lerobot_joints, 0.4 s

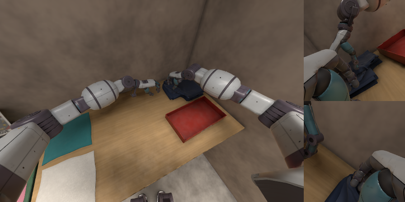R joints 67 49 -60 90 56 -46 14, 807 -256 99, 10 4 -99, 90 41 11, 38, tips 22 28 154, 30 87 154, 5 87 154. L joints 72 30 -73 86 99 -31 -44, 734 -100 105, 13 -41 -90, -27 86 -43, 30, tips 21 -33 154, 30 -83 155, 6 -83 154. Torso joints 526. Base. Camera 157 -9 696, 64 -7 -77, -12 -99 0
{"right_j1.pos": 66.7, "right_j2.pos": 49.5, "right_j3.pos": -60.4, "right_j4.pos": 90.0, "right_j5.pos": 56.1, "right_j6.pos": -45.6, "right_j7.pos": 13.8, "right_grip.pos": 32, "right_thumb_x.pos": 21.5, "right_thumb_y.pos": 28.2, "right_thumb_z.pos": 153.6, "right_index_x.pos": 29.8, "right_index_y.pos": 87.1, "right_index_z.pos": 154.3, "right_middle_x.pos": 5.4, "right_middle_y.pos": 87.0, "right_middle_z.pos": 154.4, "left_j1.pos": 71.8, "left_j2.pos": 30.3, "left_j3.pos": -73.0, "left_j4.pos": 85.7, "left_j5.pos": 98.5, "left_j6.pos": -30.9, "left_j7.pos": -43.5, "left_grip.pos": 25, "left_thumb_x.pos": 21.3, "left_thumb_y.pos": -32.9, "left_thumb_z.pos": 153.5, "left_index_x.pos": 30.2, "left_index_y.pos": -82.6, "left_index_z.pos": 154.8, "left_middle_x.pos": 5.6, "left_middle_y.pos": -83.1, "left_middle_z.pos": 154.2, "t1.pos": 525.6, "forward.pos": 0.0, "left.pos": 0.0, "turn_left.pos": 0.0}

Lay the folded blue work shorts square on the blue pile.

{"right_j1.pos": 66.7, "right_j2.pos": 49.5, "right_j3.pos": -60.4, "right_j4.pos": 90.0, "right_j5.pos": 56.3, "right_j6.pos": -45.6, "right_j7.pos": 13.7, "right_grip.pos": 39, "right_thumb_x.pos": 21.5, "right_thumb_y.pos": 16.2, "right_thumb_z.pos": 155.6, "right_index_x.pos": 27.8, "right_index_y.pos": 102.2, "right_index_z.pos": 157.3, "right_middle_x.pos": 6.4, "right_middle_y.pos": 72.0, "right_middle_z.pos": 144.4, "left_j1.pos": 71.8, "left_j2.pos": 30.2, "left_j3.pos": -73.0, "left_j4.pos": 85.6, "left_j5.pos": 98.6, "left_j6.pos": -30.9, "left_j7.pos": -43.6, "left_grip.pos": 24, "left_thumb_x.pos": 21.2, "left_thumb_y.pos": -33.8, "left_thumb_z.pos": 153.1, "left_index_x.pos": 30.5, "left_index_y.pos": -82.8, "left_index_z.pos": 154.9, "left_middle_x.pos": 5.5, "left_middle_y.pos": -82.9, "left_middle_z.pos": 154.4, "t1.pos": 525.6, "forward.pos": -0.1, "left.pos": 0.0, "turn_left.pos": 0.0}
